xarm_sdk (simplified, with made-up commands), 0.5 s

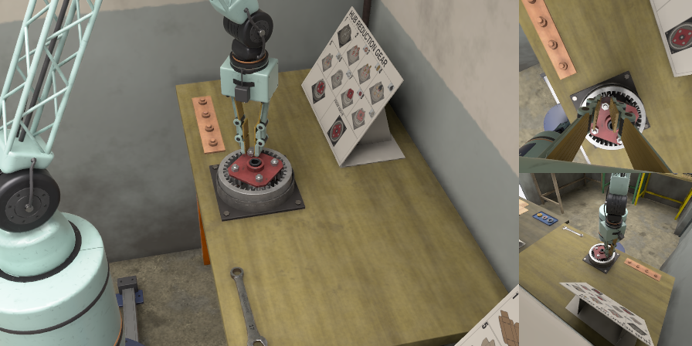R 262 -529 897, 0 0 -100, -51 -86 0, 23. Camera -1043 -289 1938, 74 -15 -65, -21 -98 -1
arm.set_servo_cartesian([261.7, -528.7, 897.2, 179.8, 0.1, -30.9])
arm.set_gripper_position(110)

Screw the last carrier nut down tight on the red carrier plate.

arm.set_servo_cartesian([262.6, -522.9, 897.1, 179.7, 0.1, 14.3])
